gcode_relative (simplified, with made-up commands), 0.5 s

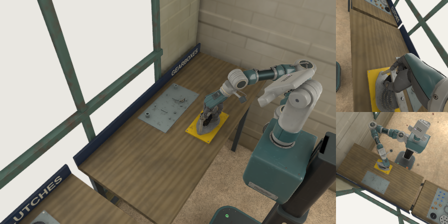R 375 -184 146, 1 1 -100, 65 76 1, 25, tips 15 17 124, 15 70 125, 7 43 74, -10 41 66, -21 39 60. Base. Camera 63 644 1091, 39 -56 -73, -82 -57 0

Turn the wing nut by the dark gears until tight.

G91 G1 X17.6 Y11.9 Z-0.2 A0.0 B0.0 C0.0 S28.7
M100 (index) -0.5 6.3 -0.2
